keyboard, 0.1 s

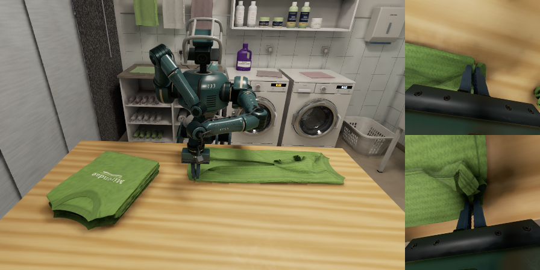R -12 604 1007, -1 100 0, -100 -1 3, 7. L -19 604 790, -1 100 0, -100 -1 4, 7. Base. Camera 621, 1 46 89, 100 -2 0

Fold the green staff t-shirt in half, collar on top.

-
